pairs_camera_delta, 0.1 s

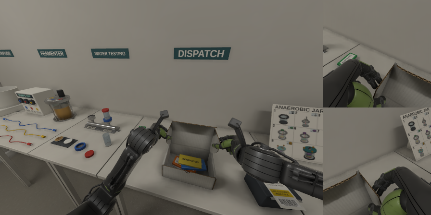R 244 158 487, -39 32 86, 85 -24 47, 22, tips 15 28 124, 24 67 125, 7 65 125, -9 40 61, -22 39 56. L 29 132 539, 66 45 61, 46 40 -79, 22, tips 14 -29 124, 24 -67 125, 6 -65 126, -10 -41 61, -22 -40 55. Base. Camera 1341, 0 -90 -44

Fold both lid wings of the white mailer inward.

R: position x=-14 y=+1 z=+0 rotation rx=-0.3 ry=-0.5 rz=-0.1 grip=+9 thumb thumb_x=+1 thumb_y=-3 thumb_z=+0 index index_x=+0 index_y=+7 index_z=-1 middle middle_x=+0 middle_y=+4 middle_z=+0 ring ring_x=-1 ring_y=+0 ring_z=+1 little little_x=+0 little_y=+0 little_z=+2 | L: position x=+12 y=+3 z=-7 rotation rx=-0.1 ry=+0.4 rz=+0.5 grip=+10 thumb thumb_x=+1 thumb_y=+5 thumb_z=+1 index index_x=-2 index_y=-8 index_z=+0 middle middle_x=+1 middle_y=-4 middle_z=-1 ring ring_x=+0 ring_y=+0 ring_z=+4 little little_x=+1 little_y=+1 little_z=+4 | base forward=+0 left=+0 turn_left=+0.0
